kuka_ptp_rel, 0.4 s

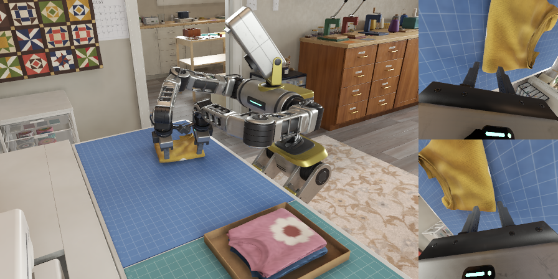R joints 107 8 -111 72 106 -103 -107, 473 -101 821, -14 -41 -90, 22 88 -43, 39. L joints 98 20 -93 110 101 -63 72, 346 -67 822, -5 -42 -91, -26 -87 42, 39. Torso joints 228. Base. Camera 865 993 1395, -43 -80 -42, -87 49 -3

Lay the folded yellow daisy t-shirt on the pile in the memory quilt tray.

R: PTP_REL {A1 -2.55, A2 1.85, A3 -0.72, A4 1.41, A5 -1.21, A6 1.57, A7 -0.32}
L: PTP_REL {A1 -2.24, A2 -2.12, A3 -2.18, A4 -0.22, A5 -4.17, A6 2.61, A7 1.96}
